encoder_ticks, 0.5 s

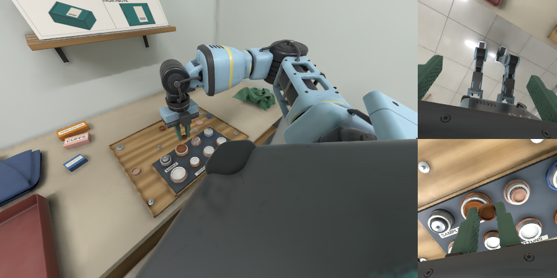R joints 141 69 -107 119 -84 87 -106, 445 -340 85, 1 1 -100, -42 -91 -1, 22. L joints 157 34 -78 115 130 -104 88, 345 123 320, 0 0 -100, 0 -100 0, 110. Torso joints 334. Base. Head -60 45. Camera 179 -70 436, 36 -61 -71, -86 -51 0
3653,2833,827,3401,1090,3033,839,22,3829,2439,1155,3352,3527,866,3054,110,334,0,0,2048,1371,2563

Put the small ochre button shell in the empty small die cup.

3630,2863,843,3595,1069,3024,1007,19,3829,2438,1155,3351,3527,866,3053,110,334,0,0,2048,1371,2562
